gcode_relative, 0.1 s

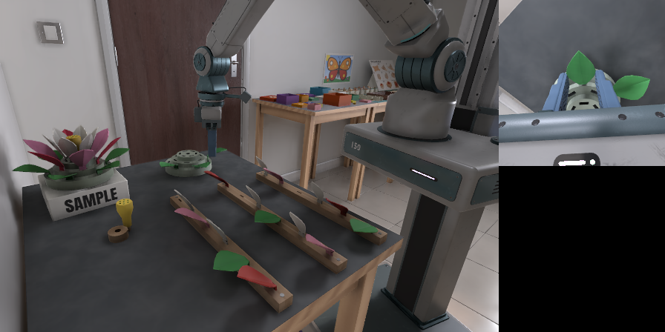R 520 -223 834, 2 0 -100, 28 96 0, 34. Base. Camera 700 497 1080, -35 -86 -37, -93 36 2

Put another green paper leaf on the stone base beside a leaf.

G91 G1 X0.0 Y0.2 Z-1.7 A0.0 B0.0 C0.0 S32.9
